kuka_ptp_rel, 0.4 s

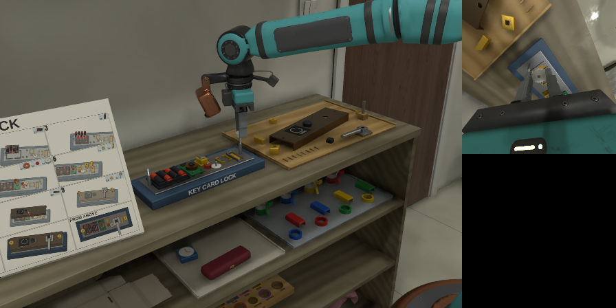R joints -11 6 97 0 78 -36, 698 125 109, -1 -1 -100, -73 68 0, 27. Base. Camera 32 1051 592, 54 -72 -43, -81 -59 -4

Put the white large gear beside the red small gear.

PTP_REL {A1 -4.18, A2 3.51, A3 -2.50, A4 0.21, A5 -0.97, A6 -4.93}
GRIP(16.4)
